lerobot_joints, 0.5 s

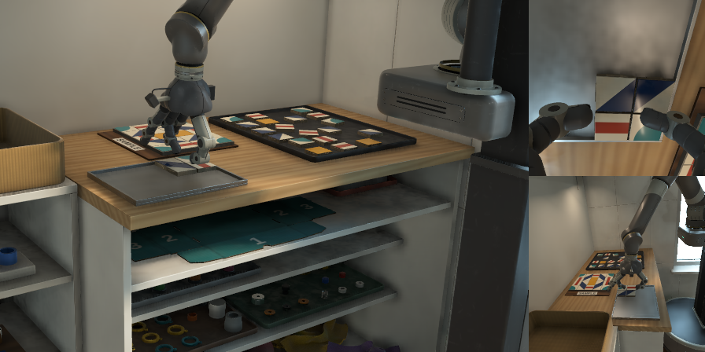R joints -51 46 -13 100 1 37 24, 500 367 39, 8 -1 -100, 100 0 8, 50, tips 0 -38 158, 30 117 163, 0 35 161, -30 118 163. Torso joints 766. Base. Camera -820 1243 498, 73 -61 -30, -63 -78 4
{"j1.pos": -51.2, "j2.pos": 46.1, "j3.pos": -12.6, "j4.pos": 100.0, "j5.pos": 0.8, "j6.pos": 37.5, "j7.pos": 24.1, "grip.pos": 33, "thumb_x.pos": 0.0, "thumb_y.pos": -37.9, "thumb_z.pos": 158.2, "index_x.pos": 30.3, "index_y.pos": 117.2, "index_z.pos": 163.0, "middle_x.pos": 0.0, "middle_y.pos": 35.4, "middle_z.pos": 160.7, "ring_x.pos": -30.3, "ring_y.pos": 118.0, "ring_z.pos": 162.8, "t1.pos": 765.9, "forward.pos": 0.0, "left.pos": 0.0, "turn_left.pos": 0.0}

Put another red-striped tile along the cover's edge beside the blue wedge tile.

{"j1.pos": -33.6, "j2.pos": 36.9, "j3.pos": -4.1, "j4.pos": 112.1, "j5.pos": -5.3, "j6.pos": 32.8, "j7.pos": -4.2, "grip.pos": 32, "thumb_x.pos": 0.0, "thumb_y.pos": -37.1, "thumb_z.pos": 158.2, "index_x.pos": 30.3, "index_y.pos": 124.3, "index_z.pos": 157.7, "middle_x.pos": 0.0, "middle_y.pos": 35.8, "middle_z.pos": 160.8, "ring_x.pos": -30.3, "ring_y.pos": 123.8, "ring_z.pos": 157.8, "t1.pos": 765.8, "forward.pos": 0.0, "left.pos": 0.0, "turn_left.pos": 0.0}
